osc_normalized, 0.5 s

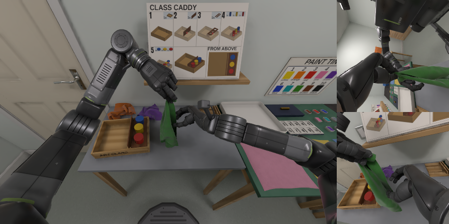R 429 -36 236, 13 76 -64, 99 -17 0, 30, tips 15 24 124, 24 69 125, 6 69 125, -10 40 66, -21 39 59. L 420 -13 361, 7 -60 -80, 90 38 -21, 0, tips 14 -39 126, 24 -48 125, 7 -48 126, -10 -43 56, -22 -42 51. Base. Head 0 42. Camera 94 -1 612, 72 0 -70, 0 -100 0

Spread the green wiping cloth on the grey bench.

[0.068, 0.055, 0.000, 0.000, 0.000, 0.000, 0.37, 0.000, 0.000, 0.000, 0.000, 0.000, 0.000, 0.000, 0.000, 0.000, 0.000, 0.000, 0.000, 0.000, 0.000, 0.000, 0.000, 0.000, 0.000, 0.000, 0.000, 0.000, 1.00, 0.000, 0.000, 0.000, 0.000, 0.000, 0.000, 0.000, 0.000, 0.000, 0.000, 0.000, 0.000, 0.000, 0.000, 0.000, 0.000, 0.000, 0.000, 0.000, 0.000]
